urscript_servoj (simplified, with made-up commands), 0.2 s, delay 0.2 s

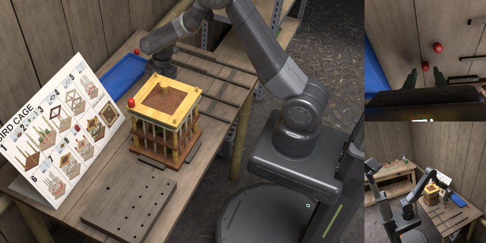R joints 1 52 81 16 49 -102, 587 -27 4, 0 21 -98, -100 0 0, 42. Torso joints 466. Base. Camera 10 929 1081, 30 -60 -75, -89 -45 0
servoj([0.0191, 0.9006, 1.4086, 0.2783, 0.8552, -1.7731])
rq_move(158)
set_torso([0.466])
set_base([0.000, 0.000, 0.0000])

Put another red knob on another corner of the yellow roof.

servoj([0.0188, 0.9364, 1.4098, 0.2880, 0.8179, -1.7862])
set_base([0.000, 0.000, -0.0002])
